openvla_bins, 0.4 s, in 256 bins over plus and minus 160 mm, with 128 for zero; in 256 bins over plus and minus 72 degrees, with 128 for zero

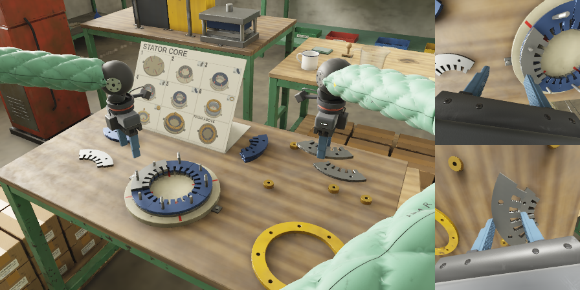R 289 9 993, 3 83 55, 45 -50 74, 49. L -248 6 1032, 3 83 55, 62 42 -66, 66. Base. Camera 677, -3 -83 -56

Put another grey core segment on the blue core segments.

32 143 109 128 130 128 91 78 110 160 130 171 156 154 128 128 128
